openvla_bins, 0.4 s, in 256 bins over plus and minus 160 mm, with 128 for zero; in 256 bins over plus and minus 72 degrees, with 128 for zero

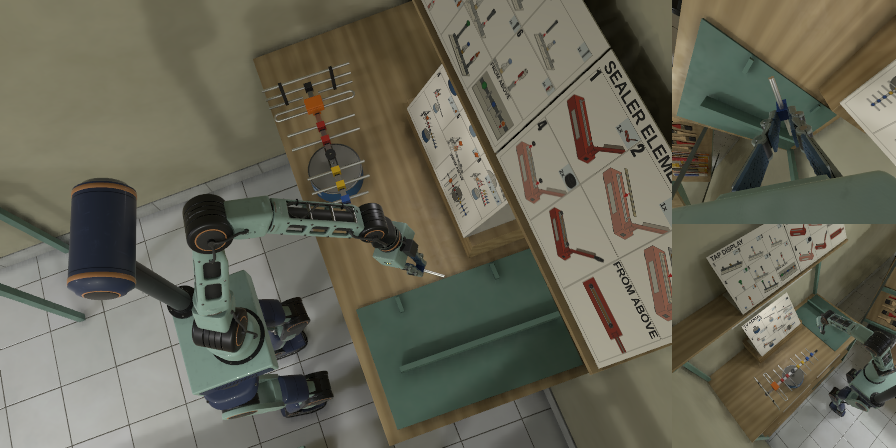R 205 107 1599, 46 39 80, 32 -91 26, 17. Base. Camera 1782, -11 -31 -94

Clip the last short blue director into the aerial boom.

65 85 136 124 117 95 0 128 128 128
